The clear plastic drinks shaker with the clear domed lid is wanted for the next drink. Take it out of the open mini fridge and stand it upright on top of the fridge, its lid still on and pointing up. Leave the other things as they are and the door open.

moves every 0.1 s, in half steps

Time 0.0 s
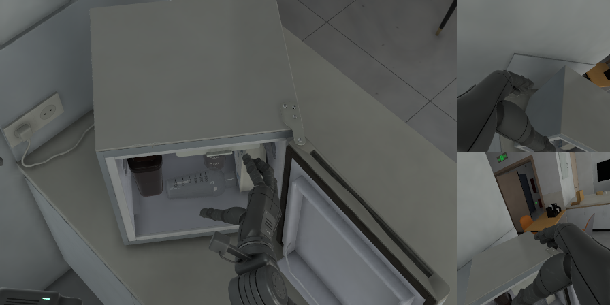C559 R498785403446549569564471571096t515488623i521606624m504606625r487607622l472604602e543833324 L385797433577546545558479422096t515512623i521394624m504394625r487393622l472396602e302820387

R498500504 L498500502
R497516510500498496500
R494542525497494490500
R493568537497490486500
R494582545497486484500
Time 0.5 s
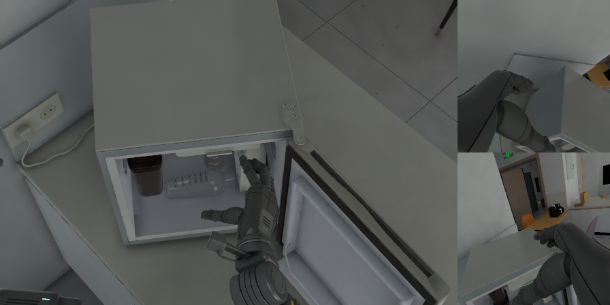C559 R497795407447554565559468574096t515488623i521606624m504606625r487607622l472604602e546838327 L384797433577546545558479422096t515512623i521394624m504394625r487393622l472396602e302820387

R492592547496486482500
R490598549496486480500
R486598547496486480500
R484600550494486482500
R484600550496486482500
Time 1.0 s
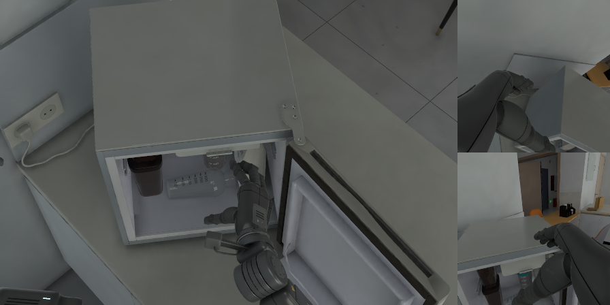C559 R495820419449564557543462582096t515488623i521606624m504606625r487607622l472604602e551856338 L385798433577546545558479422096t515512623i521394624m504394625r487393622l472396602e302820387

R484598550496486482500
R484598548496486480500
R482600546496486482500
R482600546496488482500e492564521
R482600546496488482500e491558511
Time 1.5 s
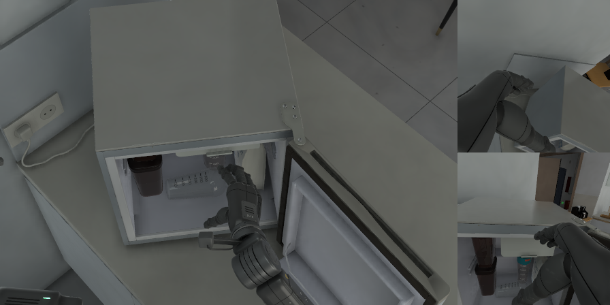C559 R491847431453574549526459587096t515488623i521606624m504606625r487607622l472604602e550875348 L385798433577546545558479422096t515512623i521394624m504394625r487393622l472396602e302820387

R482600544498488482500e490554503
R482602544499488484500e488554503
R482600542499490484500
R482602542500490482500
R482600542500490482500
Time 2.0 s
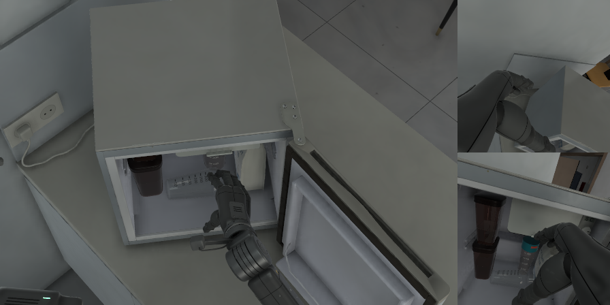C559 R487873441460581544511457589096t515488623i521606624m504606625r487607622l472604602e547887348 L385798433577546545558479422096t515512623i521394624m504394625r487393622l472396602e302820387

R484600544501490484500
R484598546503492484500
R482598550503492484500
R481594556505492484500
R481590562507492483500
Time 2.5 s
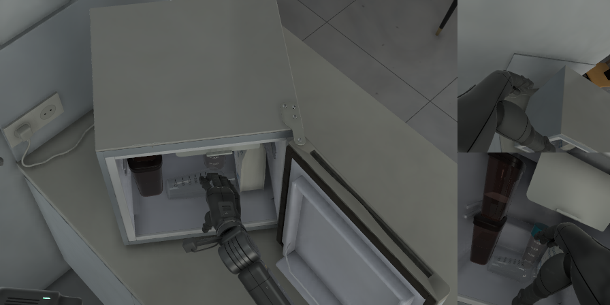C559 R483899454469585543497454589096t515488623i521606624m504606625r487607622l472604602e543898352 L385798433577546545558479422096t515512623i521394624m504394625r487393622l472396602e302820387

R480582566507494483500
R480572568507496483500
R480564566505498484500
R481554560505498486500
R486536541503498490500
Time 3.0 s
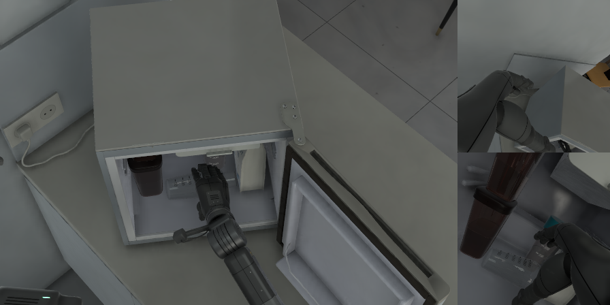C559 R478916470479586546487451586096t515488623i521606624m504606625r487607622l472604602e532910363 L384798434577546545558479422096t515512623i521394624m504394625r487393622l472396602e302820387

R494516519
hold
R502498498 L500498498
hold
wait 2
R500496500
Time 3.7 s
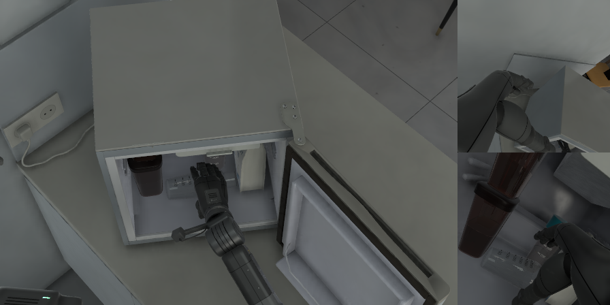C559 R478917472480586546486451586096t515488623i521606624m504606625r487607622l472604602e531912365 L384798434577546545558479422096t515512623i521394624m504394625r487393622l472396602e302820387

hold
hold
hold
R500516526496500498500t500503501i500497501m500497500r500497500l500498501
R499536554490500497500t500505501i500495501m500495500r500495500l500497502
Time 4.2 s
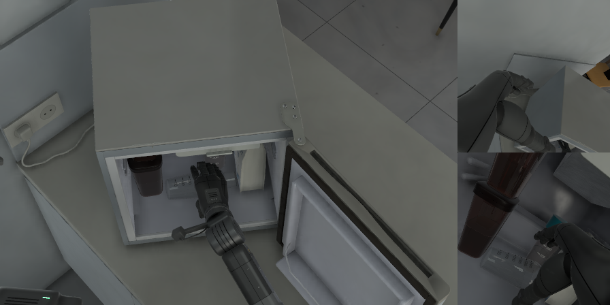C559 R478918473480587545486452587096t515488623i521605624m504606625r487606622l472604603e530912366 L384798433577546545558479422096t515512623i521394624m504394625r487393622l472396602e302820387

R494556567488498497500m500495500r500495500
R491564561490498497500t500505500i500494500m500495500r500495500
R490566547t500504500m500495500r500495500l500497502
R489558531t500511502i500495501m500497500l500496502
R490550519t500501500i500499500m500498500l500499501
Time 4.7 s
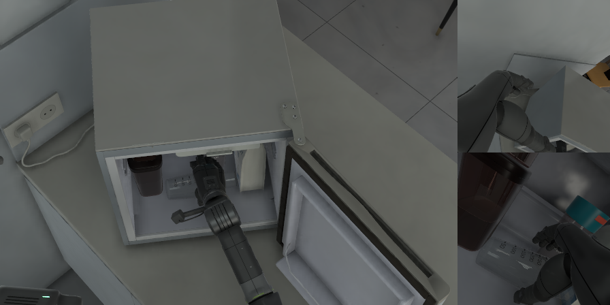C559 R476934487481590538485459590085t515497625i521596625m504598625r488598622l472599605e522915377 L384798434577546545558479422096t515512623i521394624m504394625r487393622l472396602e302820387

R491538513500500500500t500499500l500499501
R495520508i500501499
Ri500501500
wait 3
Rt500502500i500498500m500497500r500497500
Rt500504500i500496500m500495500r500495500l501498501
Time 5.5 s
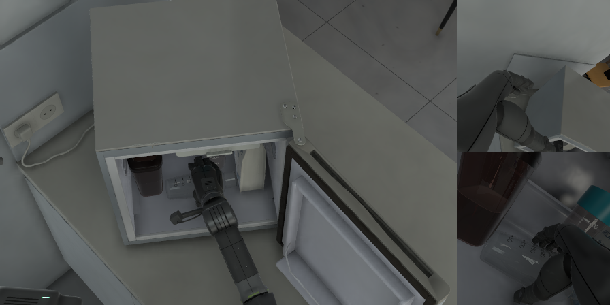C559 R475939489481590538485459590085t515497625i521596626m504597625r488597622l472598606e519917378 L384798434577546545558479422096t515512623i521394624m504394625r487393622l472396602e302820387

Rt500504500i500496500m500495500r500495500
Rt500504500i500496500m500495500r500495500
Rt500504500i500496500m500495500r500495500l500496502
Rt500504500i500496500m500495500r500495500
Rt500504500i500496500m500495500r500495500l500496502
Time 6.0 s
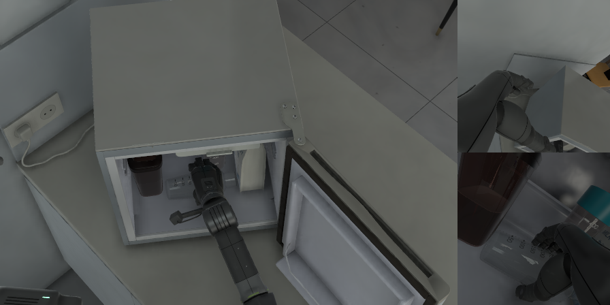C559 R475939489481590538485459590069t515504625i521589626m504588625r488588622l472593608e519917378 L384798434577546545558479422096t515512623i521394624m504394625r487393622l472396602e302820387

Rt500504500i500496500m500495500r500495500l500496501
Rt500499500i500496500m500495500r500501500l500501500
R500500498i500496500m500495500r500501500
Ri500495500m500501500r500502500
Rt499500500i500495500m500501500
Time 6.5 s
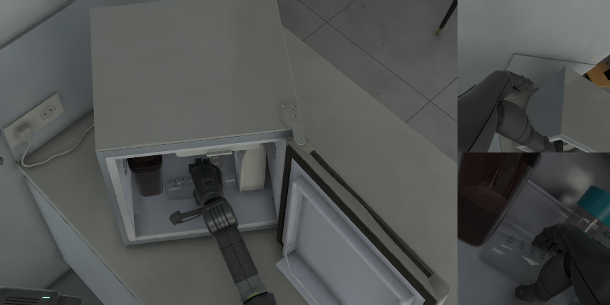C559 R475939489481590538484459590066t516502625i521583626m504585625r488587622l473592608e519917378 L384798434577546545558479422096t515512623i521394624m504394625r487393622l472396602e302820387

Ri500500499m500499500l500499500
Rt500511501i500496500m500496500r500499500
Rt501522499i500491499m500494499r500497500l500498501
Rt501529498i500487499m500493499
R500498496m500492499r500497500
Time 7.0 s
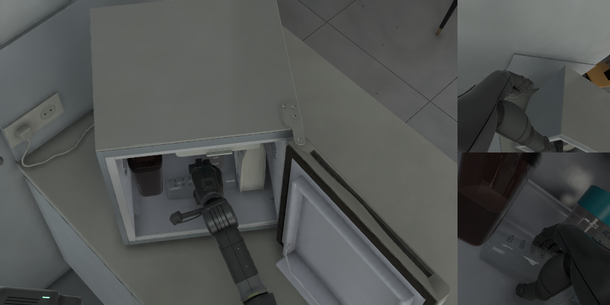C559 R475939489482590538484459590062t516506625i521582625m504584625r488586622l473591609e519917378 L384798434577546545558479422096t515512623i521394624m504394625r487393622l472396602e302820387

R497486486i499485498m500490498r500496500
R496474474502498500500t501526497
R495464464502494498500
R496458456502494498500t500527497
R498446450504494498500
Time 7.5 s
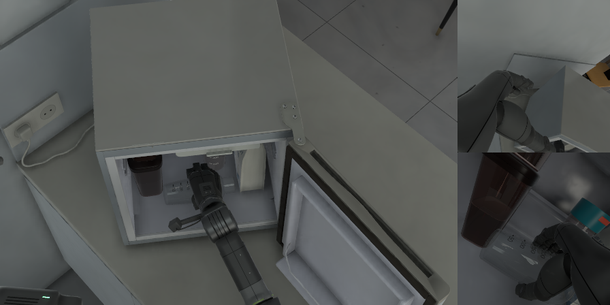C559 R474932481481590539481458589062t516506625i520582625m504583625r487584622l472590609e523916374 L384798434577546545558479422096t515512623i521394624m504394625r487393622l472396602e302820387

R499440442506492497500
R503434440506492495500
R503438444504492496500
R503456464
R501482486500498498500
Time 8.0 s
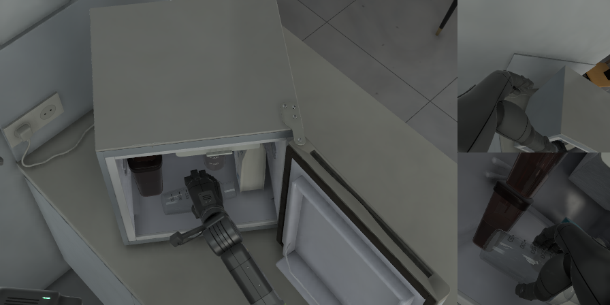C559 R475919469482589541475455586062t516506625i520582625m504583625r487584622l472590609e532909366 L385798433577546545558479422096t515512623i521394624m504394625r487393622l472396602e302820387

hold
Rt498527497i500486499m501491499
hold
R503484490502498498500
R511458469506496495500
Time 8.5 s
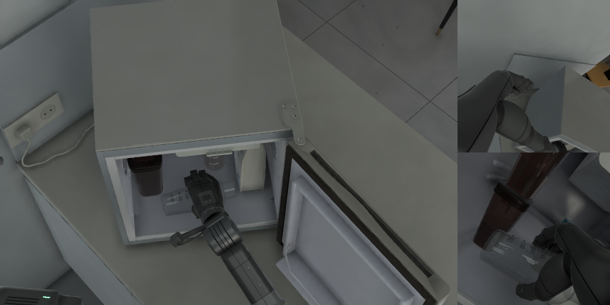C559 R476917468483589542474455585062t516506625i521582625m504583626r487585622l472590609e533909366 L384798434577546545558479422096t515512623i521394624m504394625r487393622l472396602e302820387

R520434450507494493500
R523420438509492491500
R521412436509492487500
R521404436511492485500
R519400442511492483500
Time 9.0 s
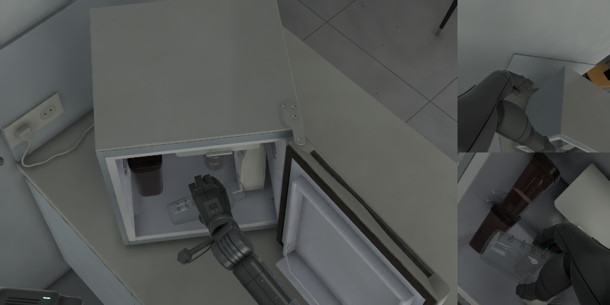C559 R482896453489587549464451579062t516505625i521582625m504583626r487585622l473590609e544893356 L385798433577546545558479422096t515512623i521394624m504394625r487393622l472396602e302820387

R518394448513490483500
R516392454512490481500
R517392460514492479500
R515388465516492477500
R514388471516494475500
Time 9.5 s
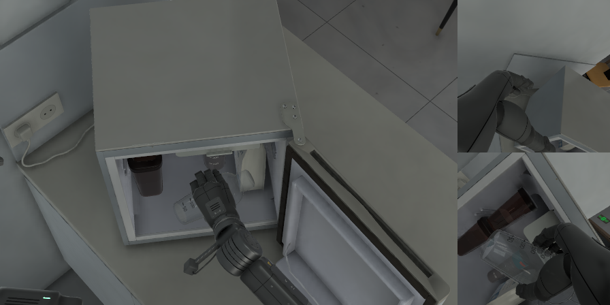C559 R487868442501581559449450570062t516505625i521582625m504583626r487585622l473590609e551867345 L385798433577546545558479422096t515512623i521394624m504394625r487393622l472396602e302820387

R512388481516494473500
R511390491514494473500e484552596
R508390501514494473500
R505390510516494471500
R503386516517496468500
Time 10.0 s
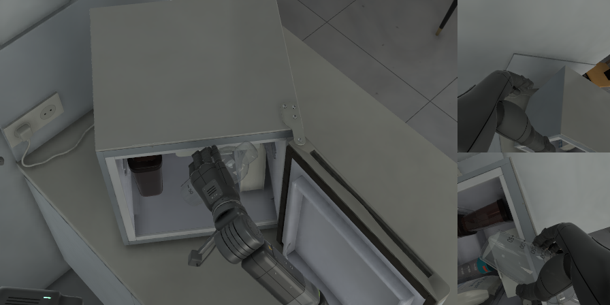C559 R490840442516570569434456560062t516505625i521582625m504583626r487585622l473590609e547872365 L385798434577546545558479422096t515512623i521394624m504394625r487393622l472396602e302820387

R502384522517496468500
R501388532517496466500
R500396544517494464500
R499408556517494464500
R500428570515492465500
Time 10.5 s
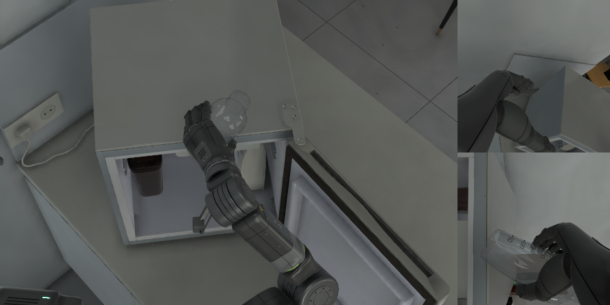C559 R491814453531553579420470552062t516506625i521582625m504583626r487585622l473590609e537859387 L384798433577546545558479422096t515512623i521394624m504394625r487393622l472396602e302820387

R501450582515492463500
R500470592515490463500
R498486597515490463500
R499496600515490463500
R500504590513492465500
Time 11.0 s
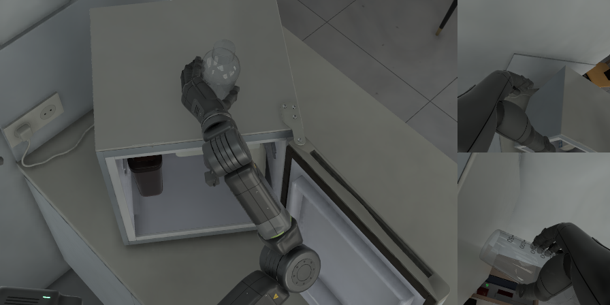C559 R491808478538532587410493542062t516506625i521582625m504583626r487585622l473590609e528854397 L384798434577546545558479422096t515512623i521394624m504394625r487393622l472396602e302820387

R500512570513494467500
R500522548510494475500t498527497l500501500
R501536534
R500538520
R501524508502500500500
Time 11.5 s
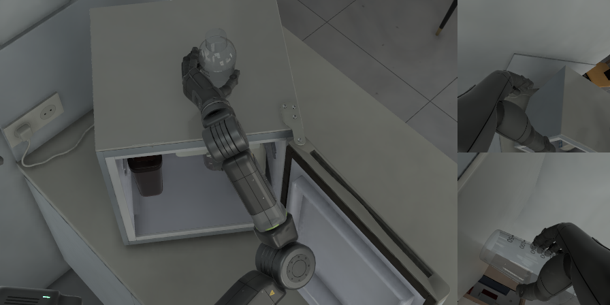C559 R491816489539522589408504539062t516506625i521582625m504583626r487585622l473591609e526859400 L384798434577546545558479422096t515512623i521394624m504394625r487393622l472396602e302820387

hold
hold
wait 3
R498496496
hold
R498496496
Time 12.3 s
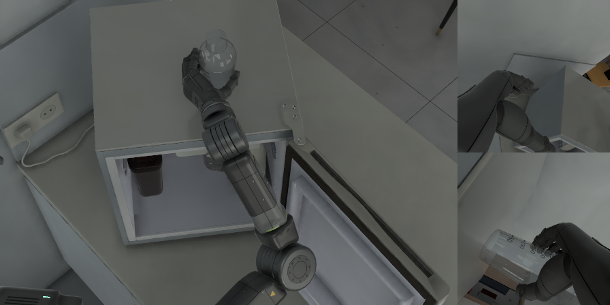C559 R491816489539521589408504539062t516506625i521582625m504583626r487585622l473591609e526860399 L384798434577546545558479422096t515512623i521394624m504394625r487393622l472396602e302820387

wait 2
R500500496
R500504496
R500508498
R498508498
R498510498
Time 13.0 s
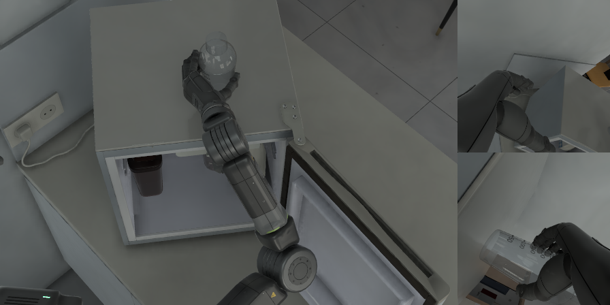C559 R491818489539521589408504540062t516506625i521582625m504583626r487585622l473591609e527861399 L384798434577546545558479422096t515512623i521394624m504394625r487393622l472396602e302820387

R498510498
R500510498
R500512496
R500496498
hold
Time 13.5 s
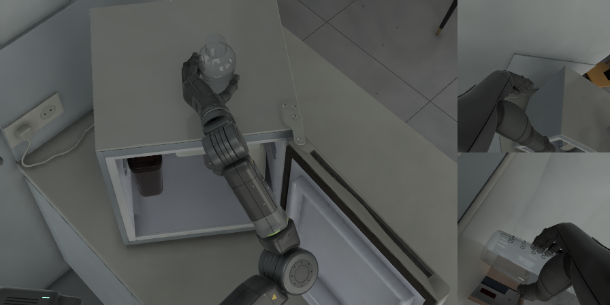C559 R491819489539521589408503540062t514506625i520582625m504583626r487585622l472591609e527862398 L384798433577546545558479422096t515512623i521394624m504394625r487393622l472396602e302820387

hold
hold
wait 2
Rt499515499i501492499m500495499r500498500
Rt500501500i500499500m500499500r500499500
Rt500499500i500501500m500501500r500501500l500501500
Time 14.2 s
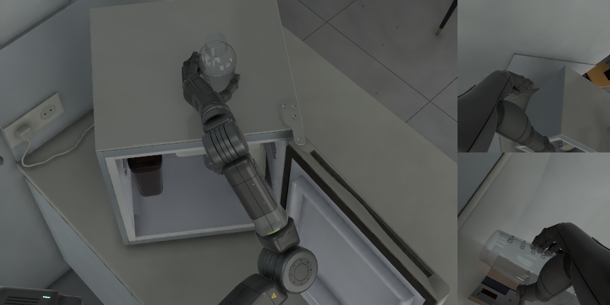C559 R491819489539521589408504539063t515504624i521582625m504583626r487585622l473591609e527861399 L384798434577546545558479422096t515512623i521394624m504394625r487393622l472396602e302820387

Rt500499500i499502500m500502500r500502500l500502499
Rt499499500i500503500m500503500r500503500l500503499
Rt500499500i500503500m500503500r500503500l500503499
Rt500493500i500510500m500510500r500509500l500506497
Rt500489500i500515500m500514500r500513500l499509496
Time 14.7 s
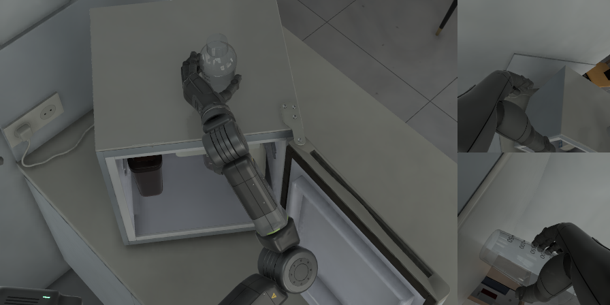C559 R491819489539521589408504539073t515500624i520588625m504588626r487590622l473595607e527861399 L384798434577546545558479422096t515512623i521394624m504394625r487393622l472396602e302820387

Rl499506497
Rt500497500l499504498
Rt500502500
hold
R497496490t500501500
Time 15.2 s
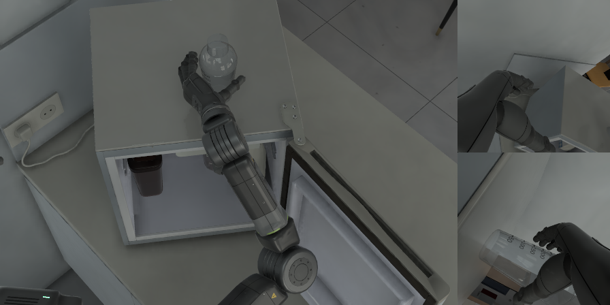C559 R491819489539521589408504539091t515494624i521600625m504600626r487600622l473598605e527861399 L384798434577546545558479422096t515512623i521394624m504394625r487393622l472396602e302820387

R490490475
R480482452
R470476432
R463472415
R458468405
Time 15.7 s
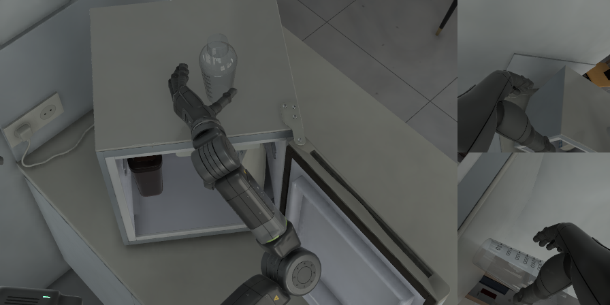C559 R486815476539521589408504539092t515493624i521600625m504600626r487600622l473598605e529859397 L384798434577546545558479422096t515512623i521394624m504394625r487393622l472396602e302820387

R458466405
R465470417
R473478438
R485490469
hold
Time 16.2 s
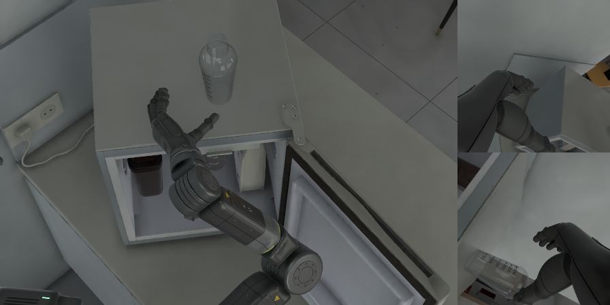C559 R478809458539521589408504539092t515493624i521600625m504600626r487600622l473598605e529853396 L384798433577546545558479422096t515512623i521394624m504394625r487393622l472396602e302820387

hold
hold
hold
hold
hold
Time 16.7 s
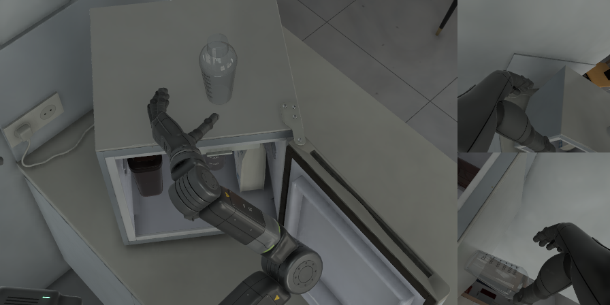C559 R478809459539521589408504539092t515493624i521600625m504600626r487600622l473598605e529853396 L384798434577546545558479422096t515512623i521394624m504394625r487393622l472396602e302820387

hold
hold
hold
hold
hold
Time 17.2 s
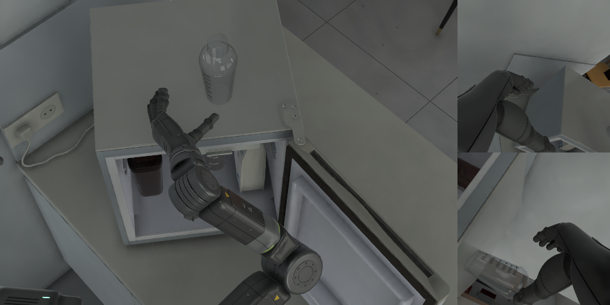C559 R478809459539521589408504539092t515493624i521600625m504600626r487600622l473598605e529853396 L384798434577546545558479422096t515512623i521394624m504394625r487393622l472396602e302820387

done
